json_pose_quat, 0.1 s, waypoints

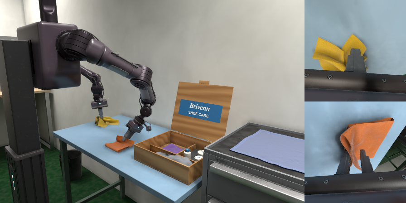R 398 -81 33, -51 35 -79, -86 -24 45, 20. L 482 296 81, 11 -1 -99, -90 43 -10, 0. Base. Camera -363 -1035 523, 71 68 -21, 69 -72 0
{"right": {"position": [0.398, -0.081, 0.033], "rotation": [0.037, 0.718, -0.615, -0.324], "gripper": 0.020}, "left": {"position": [0.482, 0.296, 0.081], "rotation": [0.044, -0.534, 0.844, -0.031], "gripper": 0.000}, "base": [0.000, 0.000, 0.000]}

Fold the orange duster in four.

{"right": {"position": [0.406, -0.081, 0.040], "rotation": [0.009, 0.732, -0.617, -0.289], "gripper": 0.023}, "left": {"position": [0.482, 0.295, 0.082]}, "base": [0.001, 0.000, 0.000]}
